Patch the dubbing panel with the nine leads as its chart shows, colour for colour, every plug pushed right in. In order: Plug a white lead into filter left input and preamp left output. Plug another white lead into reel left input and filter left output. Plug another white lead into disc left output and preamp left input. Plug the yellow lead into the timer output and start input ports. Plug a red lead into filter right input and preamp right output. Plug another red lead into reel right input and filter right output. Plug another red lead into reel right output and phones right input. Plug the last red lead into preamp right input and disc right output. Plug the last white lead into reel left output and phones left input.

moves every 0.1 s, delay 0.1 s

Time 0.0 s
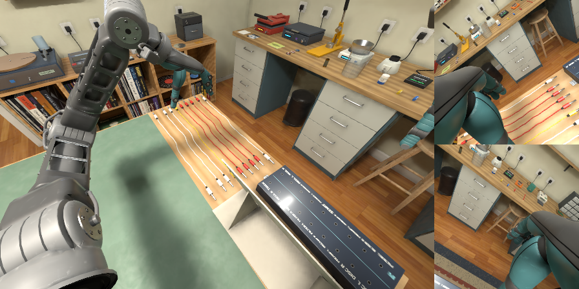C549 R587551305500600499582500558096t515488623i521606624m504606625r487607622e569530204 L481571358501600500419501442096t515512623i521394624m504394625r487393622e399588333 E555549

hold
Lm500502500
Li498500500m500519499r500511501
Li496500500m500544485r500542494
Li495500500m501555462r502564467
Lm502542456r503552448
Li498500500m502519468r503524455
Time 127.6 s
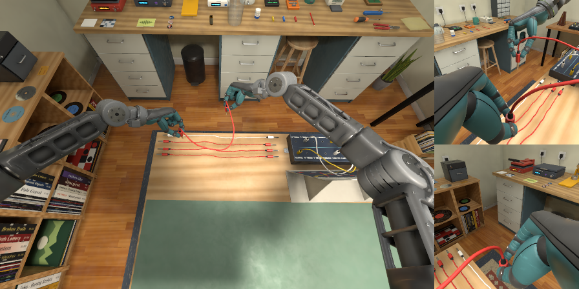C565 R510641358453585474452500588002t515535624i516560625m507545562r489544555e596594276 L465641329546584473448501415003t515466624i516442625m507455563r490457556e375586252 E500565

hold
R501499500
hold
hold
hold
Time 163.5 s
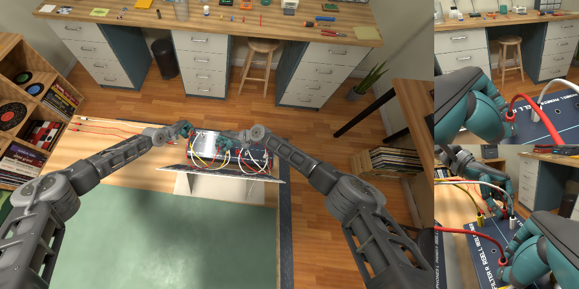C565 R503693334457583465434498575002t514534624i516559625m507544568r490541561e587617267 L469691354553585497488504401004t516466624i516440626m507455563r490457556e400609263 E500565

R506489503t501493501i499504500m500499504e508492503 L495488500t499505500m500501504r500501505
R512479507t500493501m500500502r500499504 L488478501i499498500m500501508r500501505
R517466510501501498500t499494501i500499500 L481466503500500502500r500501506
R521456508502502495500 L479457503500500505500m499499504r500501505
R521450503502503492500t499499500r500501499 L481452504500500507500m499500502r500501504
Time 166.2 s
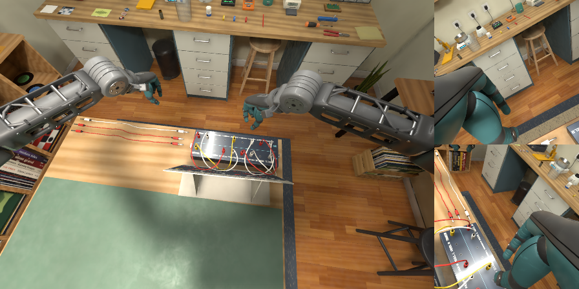C565 R528629331493598481452514586011t515528625i515565625m507544574r490540566e617572268 L444628358513599498488500401012t515472624i515434626m506457574r490460566e380572261 E500565

B506548495
B506553494
B507558494
B508562494
B507565493
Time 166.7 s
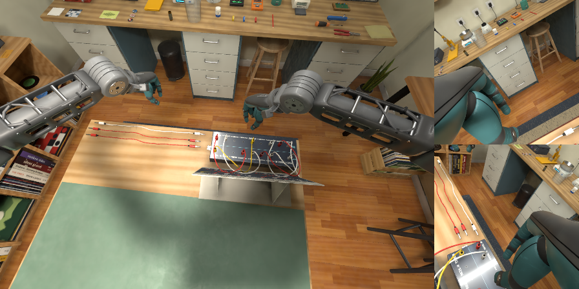C565 R528629331493598481452514586011t515528625i515565625m507544574r490540566e617572268 L444628357513599498488500401012t515472624i515434626m506457574r490460566e381572261 E500565

B507568492
B507570492
B507572493
B507572493
B506572492
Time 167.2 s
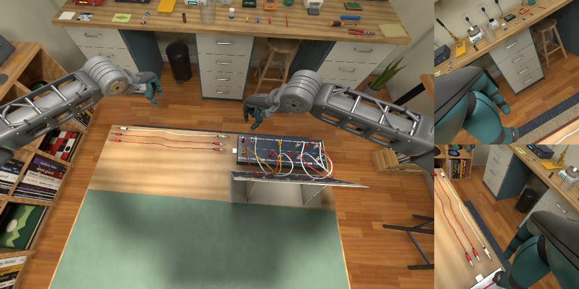C565 R528629331493598481452514586011t515528625i515565625m507544574r490540566e617572267 L444628358513599498488500401012t515472624i515434626m506457574r490460566e381572261 E500565

B505571492
B505569493
B505566493
B504562493
B503558494
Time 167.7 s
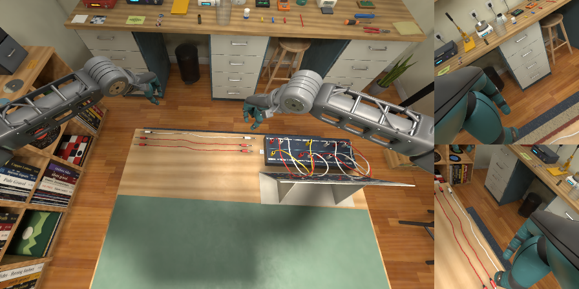C565 R528629331493598481452513586011t515528625i515565625m507544574r490540566e617572267 L444628358513599498488500401012t515472624i515434626m506457574r490460566e381572261 E500565

B503554495
B502549495
B501543495
B502536496
B502529497
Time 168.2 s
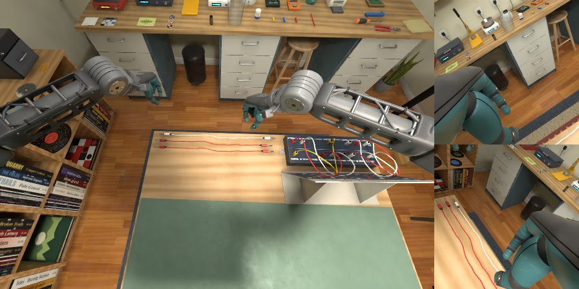C565 R527629331493598481452514586011t515528625i515565625m507544574r490540566e617572268 L444628358513599498488500401012t515472624i515434626m506457574r490460566e381572261 E500565

hold
B499502499
hold
hold
hold
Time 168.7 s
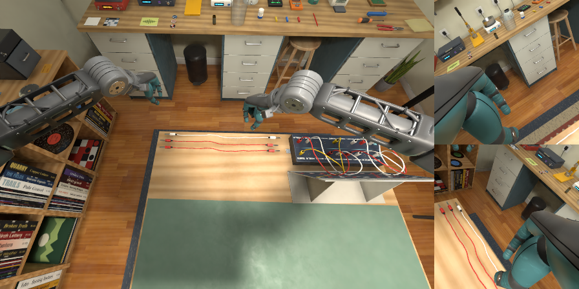C565 R528629331494598481452514587011t515528625i515565625m507544574r490540566e617572268 L445628357514599498488500401012t515472624i515434626m506457574r490460566e380572261 E500565

hold
hold
hold
R500501500 L500501500500500501500
R504508501501501496500 L500508498500500504500
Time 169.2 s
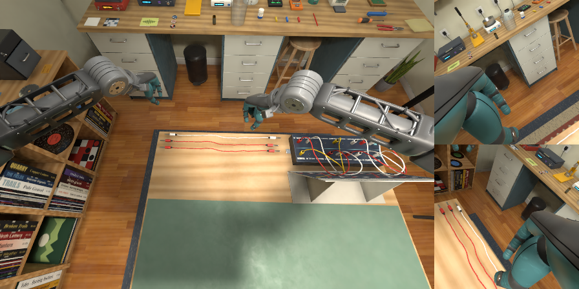C565 R528629331493598481452514586011t515528625i515565625m507544574r490540566e617572267 L444628358513599498488500401012t515472624i515434626m506457574r490460566e381572261 E500565

R508516502503503492500 L501515496501499508500
R512524502505504488500 L501524493501499512500
R515530503505505485500 L502531491501499515500
R516533503506506484500 L502534491501499517500
R517533504506506484500 L502534492501498517500
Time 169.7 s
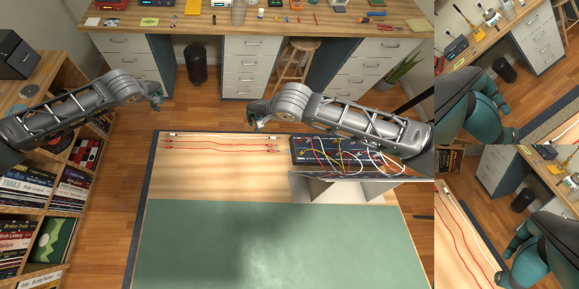C565 R533639333509599487459516590011t515528625i515565625m507544574r490540566e615573269 L444638355497600499490499401012t515472624i515434626m506457574r490460566e383574264 E500565

R517533503506505484500e488506509 L502533492502498517500e517507513
R516534504506505484500 L502534491502499517500e518507513
R516533504506506484500 L502533491501499517500
R517534503506506483500 L502534491501499517500
R517534504506505483500 L502534492501499517500
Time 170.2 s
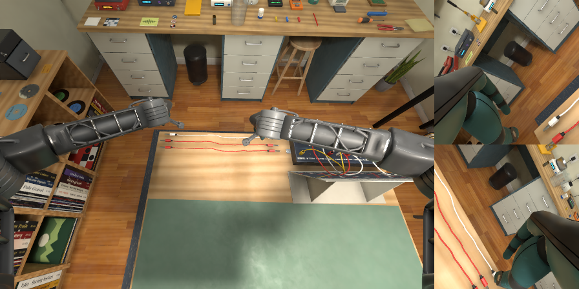C565 R543656335536593495474515595011t515528625i515565625m507544574r490540566e609577273 L444656351466594500493498400012t515472624i515434626m506457574r490460566e392579270 E500565

R516535504506505484500 L502535491501498516500
R516535504506505484500e477517509 L501535491502498516500
R516535503506506484500e474518509 L501535491502499517500
R515535504506506484500e471521508 L501535493501499517500
R514536503505505484500 L502535493501499517500
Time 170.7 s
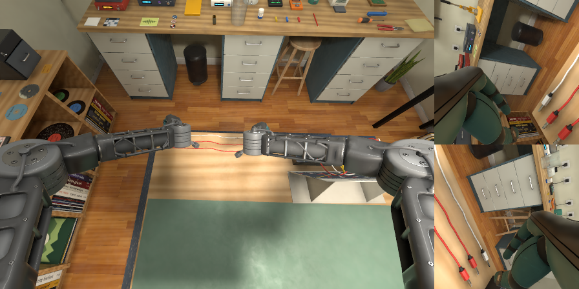C565 R553674338563578500488510599011t515528625i515565625m507544574r490540566e597587278 L443674346438579501497498400012t515472624i515434626m506457574r490460566e407589276 E500565

R511535503505505484500 L502535494501499517500e541526502
R508534502505505484500 L502534495502499516500
R505528501505504487500 L502528497502499513500
R503522500504503490500 L501521497501499510500e524526491
R503512500 L500511499500500506500e512517493
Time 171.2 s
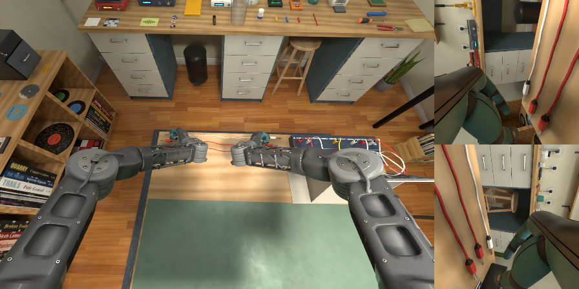C565 R560692339582557499499502600011t515528625i515565625m507544574r490540566e579602279 L443692343418557500500500400012t515472624i515434626m506457574r490460566e428604276 E500565

L500504499
R500500501500500500500
hold
L499500500
hold
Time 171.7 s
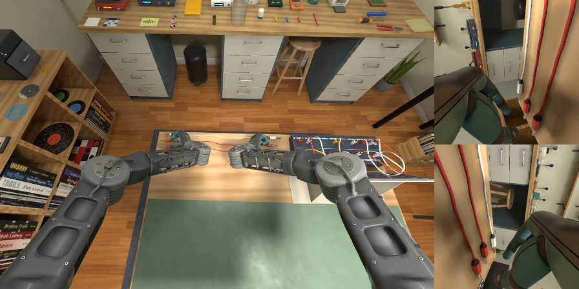C565 R561694339585553499501501600011t515528625i515565625m507544574r490540566e575605278 L443694343415553500500499400012t515472624i515434626m506457574r490460566e431608275 E500565

hold
R501499501
hold
L500500501
hold
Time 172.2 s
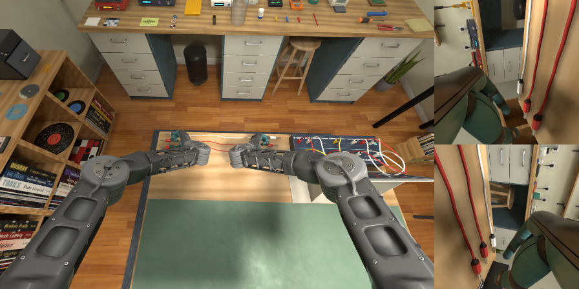C565 R561694339585553499501501600011t515528625i515565625m507544574r490540566e575605278 L443694343415553500500500400012t515472624i515434626m506457574r490460566e431608275 E500565

hold
hold
R508508498501500500500 L492507499
R516515497 L485514499501499500500
R515522496 L485521498
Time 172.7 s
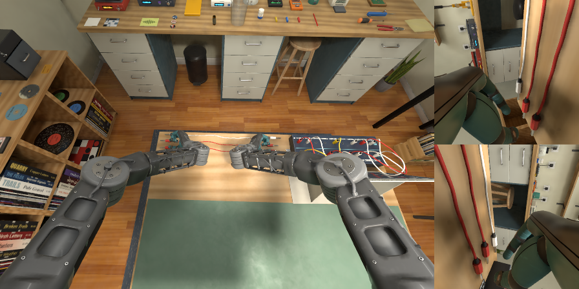C565 R563696339585553499501500600011t515528625i515565625m507544574r490540566e575605278 L441696343415553500500500400012t515472624i515434626m506457574r490460566e430608274 E500565

R509523499 L492523499
R504517499 L496519500
R501509499 L499514500
R500504500 L500510500
R499504499 L501506500
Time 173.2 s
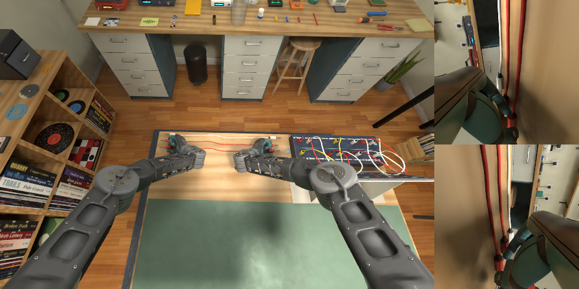C565 R567705338585553499501500600011t515528625i515565625m507544574r490540566e574611275 L438706343415553499501500400012t515472624i515434626m506457574r490460566e434615271 E500565

R500504498 L500503500
R500504497e501507496
R500504498 Lt501499501
R500504499
R500503500
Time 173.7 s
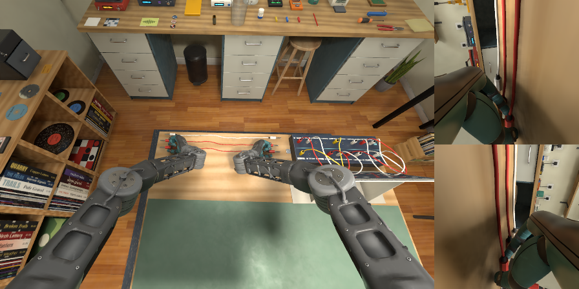C565 R566707337585553499501500600011t515528625i515565625m507544574r490540566e574614273 L438706343415553500501501400011t514472624i515435625m506457574r490460566e436616270 E500565

hold
Lt502500500
Li500499500
Rt502506500i501496501 Lt502493499i501505500
R502502499t501506500 L499501499t501493499
R503502499t501506500i500495500 L498501499
Rt501506500i501492500 Lt501496500i501506500
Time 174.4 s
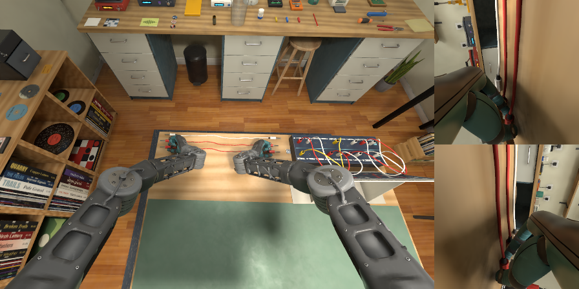C565 R566707338585553500501499600006t514532625i515563626m507544574r490540566e573614273 L438706343415553500501501400005t515467624i515438626m506457574r490460566e436616270 E500565

Rt501506500 Lt500497500i500506500
Rt501504499 Li501505498
Rt501508497i501490496m500500499r500500499 L498501497t501491497i502511496m500500498r500500498
R502501497t502514494i503484493m500500497r500500497 L498499497t502484494i503517493m500500497r500500497
R501497497t502519493i504478491 L500496498499500499500t502483493i503517493
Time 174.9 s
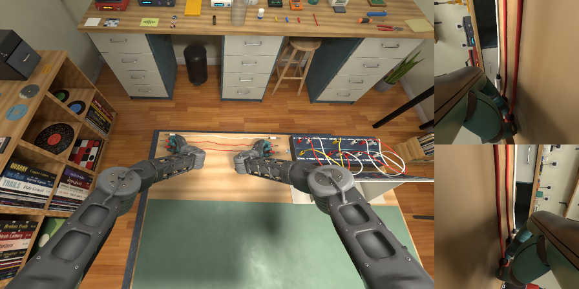C565 R567707338585553500500499600001t515535625i515560627m507544574r490540566e573614273 L437706343415553500501501400002t515465624i516441625m506456573r490460565e435616270 E500565

R497485498500500503500i504480492m500500497r500500497 L503486499499500497500t501487496i502513496m500500497r500500497
R494473501500500506500t502514496i503486495m500500497r500500497 L507475501498501494500t500493498i501508498m500500497r500500497
R491463503500500510500t502512496i502488496m500500497 L513465502497503490500t501491498i502509498m500500497e467469514
R490461502500500515500t502514496i500486495m500500497r500500497 L518461500495504486500t501489496i502511496m500500497r500500497e464465512
R492465502500500517500t503516495i501484494m500500497r500501497 L520466498494505484500t502487496i502513496m500500497e467470507
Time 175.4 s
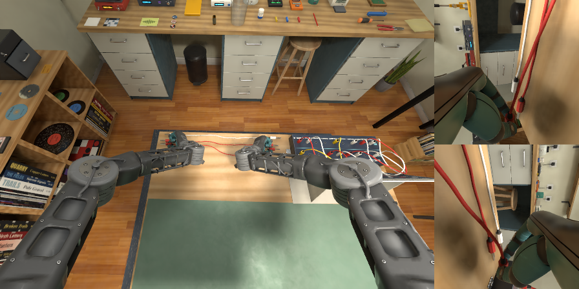C565 R563695337578563500500500600001t514535624i517559626m507544569r490540561e583606275 L442695343422563500497497400002t515465624i516441626m506456569r490460560e425607274 E500565

R494472502499500517500t503518494i502483493m500500497 L520472499495505483500t502485495i502515494m500500497r500499497
R495476502499500517500t503520493i503481493m500500497r500501497 L520476498495504483500t502484494i502516494m500500497
R495477502500500518500t502514495i502486495m500500497e528481493 L519476499494504483500t502482494i503518493m500500497
R495477502500500518500t502509497i501491497m500500497r500501498 L520476500494505483500t502482493r500499499
R495476503500500518500t502510497m500501498 L520477500495505482500t502484494i503516494m500499498
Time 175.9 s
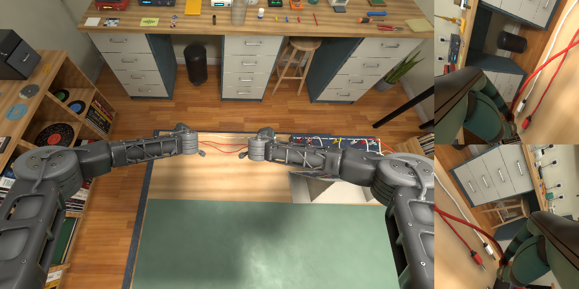C565 R559682338553585500500500600001t514535624i516559626m507544565r490542557e600595274 L453681342445584500486490401001t515465624i516442625m506456564r490459557e409595275 E500565

R496477502500500517500t502509497r500501499 L519478499495505482500t502485495i503514495r499499499
R496477502500500517500 L519478499495505483500t501488496i502512496r499499499
R496478502500499518500 L519477499495504483500t501489497i501511496
R496478502500499518500t502511497i502490497 L519478499494504483500t501492498i500508497e487490496
R496478502500500518500e519489487 L519478499494505483500e490490497
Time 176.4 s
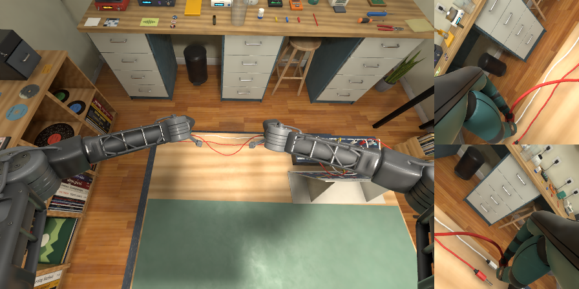C565 R556670339523597500499501600002t515535624i516559626m507545563r490543555e613588267 L465669342475597495474489404002t515465624i516441626m506455563r489457556e400590272 E500565

R495478502500500518500t502510497i502491497e517489487 L519477500495505483500t501491497i501509497
R496478502500499517500 L519478500495505483500i501508498
R496479501500499517500 L519479500495505483500
R496478502500500518500 L519479500495505482500t501492498
R496479502500500518500 L519479500494505482500
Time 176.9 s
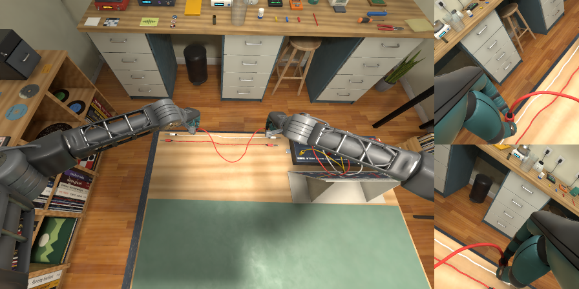C565 R552657340490600500498500600002t515535624i516559626m507545563r490543555e623583260 L477657341505599488461491408002t515464624i515440626m506455563r489457556e395586270 E500565

R495480502500499518500 L519479499494505483500i502510497
R495479502500499518500 L519479500495505483500i501509497
R496479502500499518500 L519479500495505483500
R496480502500500517500 L519480500495504483500
R496484502500500514500 L517484499496504486500
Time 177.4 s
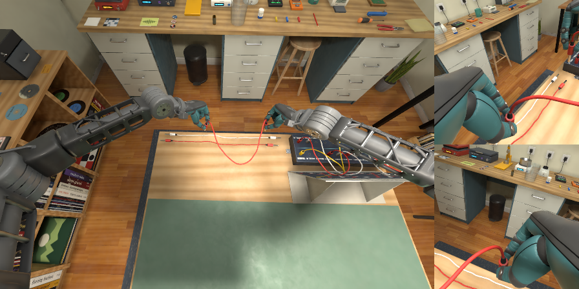C565 R548646341458591499497500600002t515535624i516559626m507545563r490543555e629581253 L488645341534591477450497413002t515465624i516441626m506455563r489457556e394588269 E500565

R497488502500500511500 L512488500497503489500
R498493501 L506493500
R500498500500500502500e500496501 L502498500499500498500
hold
hold
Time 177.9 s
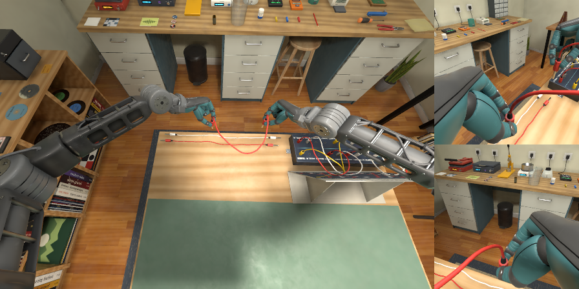C565 R546641342447585499497499600002t515535624i516559626m507545563r490543555e630580251 L493640341545585472447500415002t515465624i516441626m506455563r489457556e396592269 E500565

hold
hold
R500500499
R500501499 L500501499
hold
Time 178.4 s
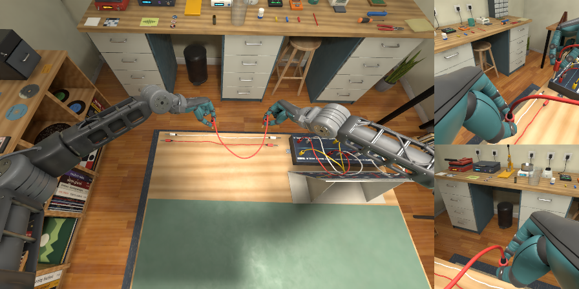C565 R546641342447585499497499600002t515535624i516559626m507545563r490543555e630580251 L493640341545585472447500415002t515465624i516441626m506455563r489457556e396592269 E500565

hold
hold
hold
hold
B500498501
